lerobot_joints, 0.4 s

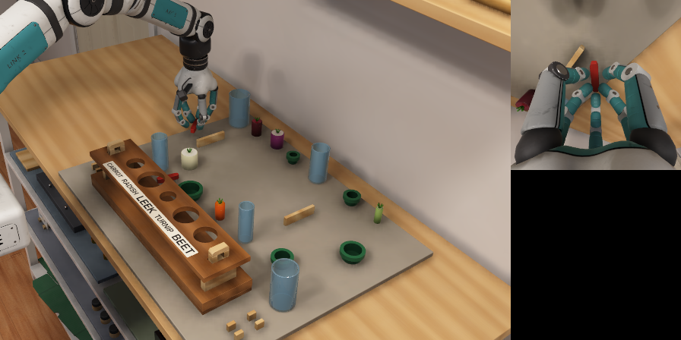R joints -24 64 58 1 58 -53, 702 285 911, 0 1 -100, 23 97 1, 27, tips 0 -30 147, 29 -9 147, 8 9 148, -13 18 147, -11 -5 148. Torso joints 754. Base. Camera 3 -905 1729, 49 65 -58, 82 -58 4
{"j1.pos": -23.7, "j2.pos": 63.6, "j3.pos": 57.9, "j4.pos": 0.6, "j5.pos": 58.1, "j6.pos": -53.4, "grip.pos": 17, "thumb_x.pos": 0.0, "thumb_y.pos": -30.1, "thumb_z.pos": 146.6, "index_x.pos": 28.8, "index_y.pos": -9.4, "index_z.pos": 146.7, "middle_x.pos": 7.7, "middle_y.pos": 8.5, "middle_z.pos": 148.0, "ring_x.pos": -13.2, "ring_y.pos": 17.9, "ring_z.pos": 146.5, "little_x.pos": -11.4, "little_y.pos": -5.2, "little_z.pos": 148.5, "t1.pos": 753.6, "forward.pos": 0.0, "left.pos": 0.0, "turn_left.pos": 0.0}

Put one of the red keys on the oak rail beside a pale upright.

{"j1.pos": -25.9, "j2.pos": 46.2, "j3.pos": 85.4, "j4.pos": 2.8, "j5.pos": 47.2, "j6.pos": -68.8, "grip.pos": 8, "thumb_x.pos": 0.0, "thumb_y.pos": -30.1, "thumb_z.pos": 146.6, "index_x.pos": 28.7, "index_y.pos": -9.7, "index_z.pos": 147.0, "middle_x.pos": 0.0, "middle_y.pos": 1.6, "middle_z.pos": 142.8, "ring_x.pos": -13.0, "ring_y.pos": 17.8, "ring_z.pos": 146.6, "little_x.pos": -3.2, "little_y.pos": -0.3, "little_z.pos": 143.8, "t1.pos": 753.7, "forward.pos": 0.2, "left.pos": 0.1, "turn_left.pos": 0.0}
